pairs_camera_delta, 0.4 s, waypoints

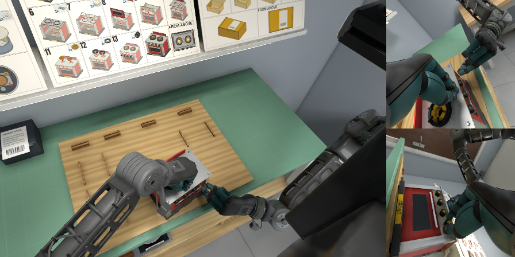R 42 179 743, -74 -51 44, -56 10 -83, 4, tips 14 32 125, 16 58 125, 7 43 68, -10 41 60. L -29 164 705, -5 58 81, -77 49 -40, 0, tips 16 -42 123, 23 -50 125, 7 -49 125, -10 -42 58. Base. Camera 798, 9 -61 -79

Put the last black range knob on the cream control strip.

R: position x=+0 y=-2 z=-1 rotation rx=-0.9 ry=+0.1 rz=+0.1 grip=-4 thumb thumb_x=+2 thumb_y=+7 thumb_z=-1 index index_x=+0 index_y=-4 index_z=-1 middle middle_x=+0 middle_y=+0 middle_z=+0 ring ring_x=+0 ring_y=-1 ring_z=+0 | L: position x=+1 y=+10 z=+11 rotation rx=-0.2 ry=+0.1 rz=-0.1 thumb thumb_x=+0 thumb_y=-5 thumb_z=-1 index index_x=+0 index_y=+2 index_z=-2 middle middle_x=-1 middle_y=+2 middle_z=-1 ring ring_x=+0 ring_y=+0 ring_z=+0 | base forward=+0 left=+0 turn_left=+0.0
